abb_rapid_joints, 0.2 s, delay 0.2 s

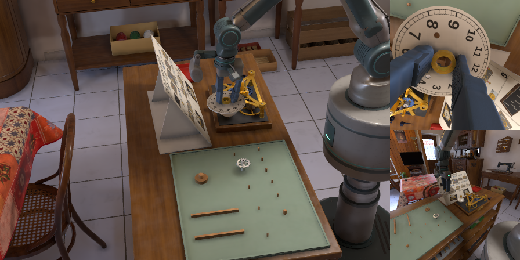R joints -12 24 104 -1 47 94, 561 112 215, 9 0 -100, 98 15 9, 31. Torso joints 165. Base. Camera 554 1607 1242, 5 -79 -61, -100 -3 -5
MoveAbsJ [-12.3,23.9,104.5,-1.1,46.6,94.4], vmax, fine, tool0;
g_MoveTo 30.8;
Set_torso [164.9];
Set_base [0.0,0.0,0.0];

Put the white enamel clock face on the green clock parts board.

MoveAbsJ [-16.7,33.4,94.6,-1.0,47.0,98.2], vmax, fine, tool0;
g_MoveTo 0.3;
Set_base [0.0,0.1,0.0];
